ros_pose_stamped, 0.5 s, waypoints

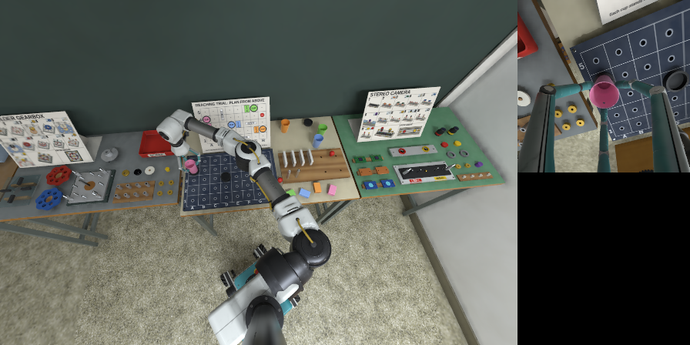R 722 -59 93, 0 1 -100, -99 -17 0, 48, tips 0 -29 199, 26 16 199, -27 16 200. Base. Head -36 62. Camera 67 -43 1030, 37 -27 -89, -59 -81 0
pose: {position: {x: 0.7217, y: -0.0594, z: 0.0928}, orientation: {x: -0.765, y: 0.644, z: 0.002, w: 0.003}}
gripper: {position: 0.0478}
thumb: {thumb_x: 0.0000, thumb_y: -0.0288, thumb_z: 0.1994}
index: {index_x: 0.0265, index_y: 0.0162, index_z: 0.1994}
middle: {middle_x: -0.0267, middle_y: 0.0159, middle_z: 0.1996}
base: {forward: 0.0000, left: 0.0000, turn_left: 0.000}
head: {pan: -0.631, tilt: 1.084}

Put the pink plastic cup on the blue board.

pose: {position: {x: 0.7216, y: -0.0602, z: 0.0954}, orientation: {x: -0.765, y: 0.644, z: 0.002, w: 0.003}}
gripper: {position: 0.0557}
thumb: {thumb_x: 0.0000, thumb_y: -0.0333, thumb_z: 0.1996}
index: {index_x: 0.0302, index_y: 0.0185, index_z: 0.1998}
middle: {middle_x: -0.0300, middle_y: 0.0179, middle_z: 0.2002}
base: {forward: 0.0000, left: 0.0004, turn_left: 0.000}
head: {pan: -0.628, tilt: 1.084}
